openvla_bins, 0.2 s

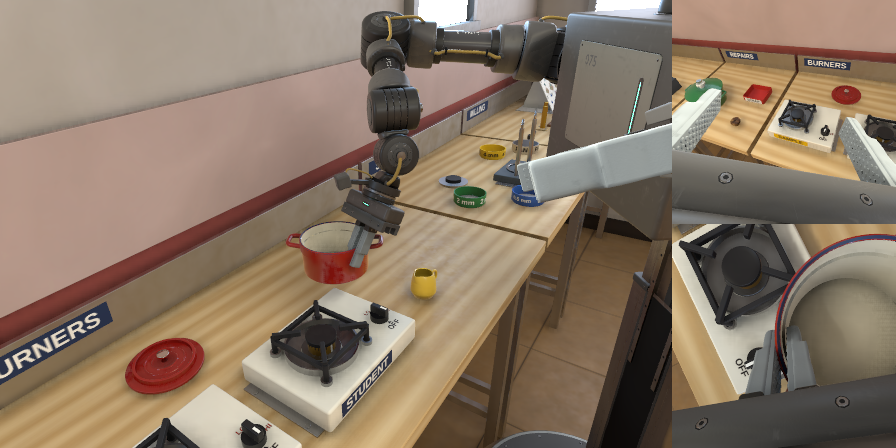R 33 66 854, -36 92 16, -61 -36 71, 7. L 129 -30 280, -91 23 34, 32 -11 94, 110. Camera 1464, -6 -89 -45

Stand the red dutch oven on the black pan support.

124 138 97 128 105 116 0 128 128 128 128 128 128 255
